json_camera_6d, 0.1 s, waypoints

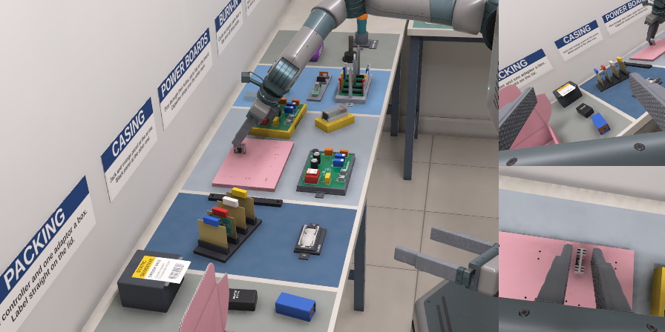R -31 -81 2129, -48 66 58, 26 -53 81, 27. L 311 142 1314, -76 -23 61, 64 -18 74, 128. Base. Camera 1871, -7 -85 -53
{"right": {"position": [-0.031, -0.081, 2.129], "rotation": [-0.839, -0.538, -0.081, 0.259, -0.526, 0.810], "gripper": 0.027}, "left": {"position": [0.311, 0.142, 1.314], "rotation": [0.063, -0.957, -0.284, 0.645, -0.179, 0.743], "gripper": 0.128}, "base": [0.000, 0.000, 0.000]}

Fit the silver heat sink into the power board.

{"right": {"position": [-0.029, -0.058, 2.144], "rotation": [-0.837, -0.541, -0.085, 0.258, -0.526, 0.810], "gripper": 0.027}, "left": {"position": [0.311, 0.143, 1.314], "rotation": [0.063, -0.957, -0.283, 0.644, -0.178, 0.744], "gripper": 0.128}, "base": [0.000, 0.000, 0.000]}
